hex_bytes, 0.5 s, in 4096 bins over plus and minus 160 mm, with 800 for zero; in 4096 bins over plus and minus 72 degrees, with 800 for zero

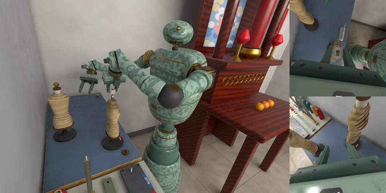R -359 399 885, -11 65 -75, -99 0 14, 54. L -153 314 742, -22 89 41, 87 -1 49, 33. Base. Camera 1485, 3 42 91, 100 -8 0

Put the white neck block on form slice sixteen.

80080080080080080081B7337FE981800800800BB7800800800
